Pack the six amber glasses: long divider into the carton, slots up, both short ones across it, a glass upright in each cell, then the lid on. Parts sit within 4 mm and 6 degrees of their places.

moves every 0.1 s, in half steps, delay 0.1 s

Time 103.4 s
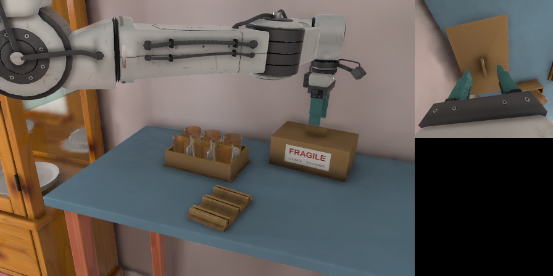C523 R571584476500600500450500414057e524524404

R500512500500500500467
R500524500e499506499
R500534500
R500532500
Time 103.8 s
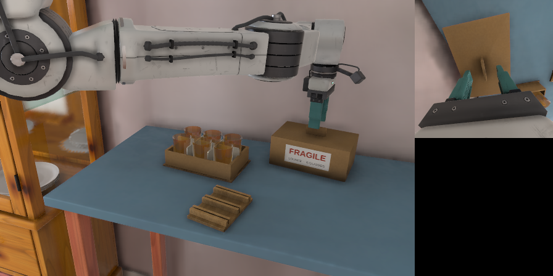C523 R571587476500600500450500414051e523525404

R500528500
R501522499
R501512499
hold
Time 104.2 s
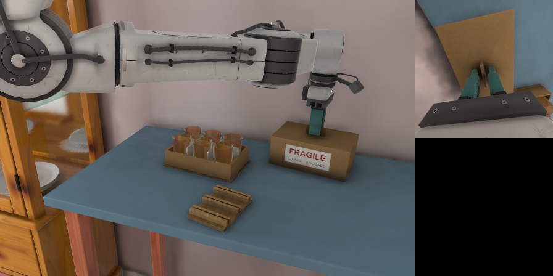C523 R571593476500600500450500414024e523528405

hold
hold
R500498500500500500476
hold
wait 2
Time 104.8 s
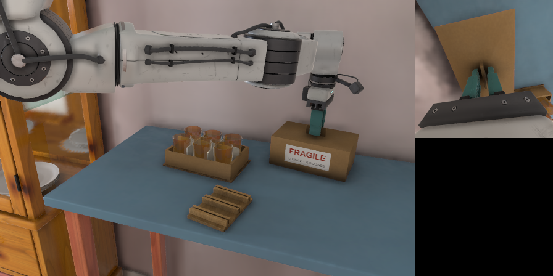C523 R571593476500600500450500414012e523528405

hold
hold
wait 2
R499490499
R497470500
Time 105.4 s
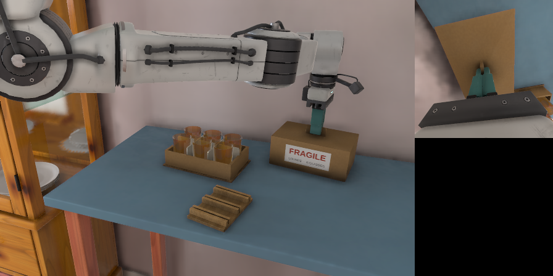C523 R571593476500600500450500414004e523528405

R493444499
R483420498e511454485
R462410498e514450469
R436416499e513456458
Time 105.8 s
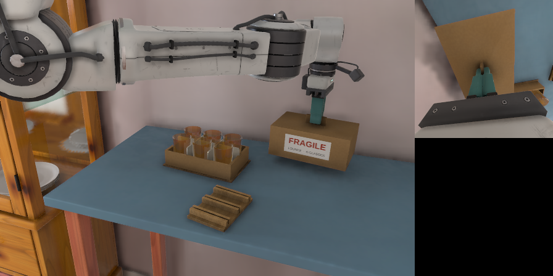C523 R570582476500600500450500414004e524523402

R413438498e513468453
R399460499500498503500e510480456
R391478496500496503500e509490465
R386490495e507494474
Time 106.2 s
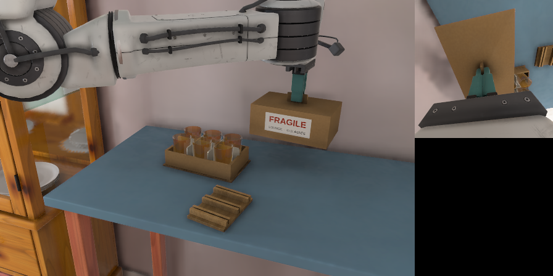C523 R550568476500600500450501413004e527515391

R384496498499498501500
R384498498499496501500
R384496498
R385496496e499496504
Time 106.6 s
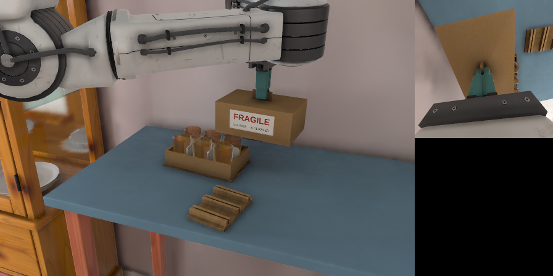C523 R526567475501600500453500412004e528515389

R387498498500498503500e496490513
R391500499499496501500
R408504498
R435508498
